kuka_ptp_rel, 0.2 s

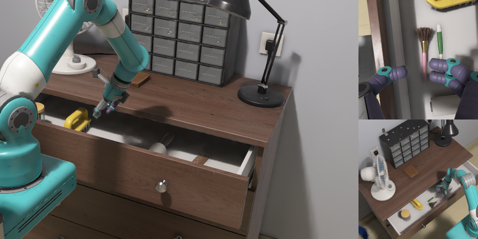R joints 16 38 103 19 61 -54, 451 -3 867, 2 46 -89, 100 -6 0, 26, tips 0 -20 108, 10 19 109, -10 20 109. Torso joints 522. Camera -600 -616 1463, 85 29 -44, 36 -93 8

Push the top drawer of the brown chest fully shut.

PTP_REL {A1 2.61, A2 -7.07, A3 10.21, A4 -1.17, A5 -3.66, A6 -1.81}
GRIP(25.7)
